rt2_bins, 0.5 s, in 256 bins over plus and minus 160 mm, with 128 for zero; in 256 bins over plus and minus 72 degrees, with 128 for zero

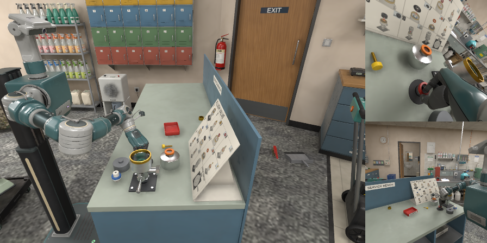R 497 -93 39, -3 -2 -100, 77 -64 -1, 0, tips 15 37 125, 17 52 126, 6 45 65, -10 41 58, -21 41 52. Base. Camera 701 -906 648, -1 89 -46, 100 0 -1

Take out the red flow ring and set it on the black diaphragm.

0 128 128 118 126 130 128 255 127 119 130 127 132 130 128 128 128 128 127 128 128 128 128 128 128 128
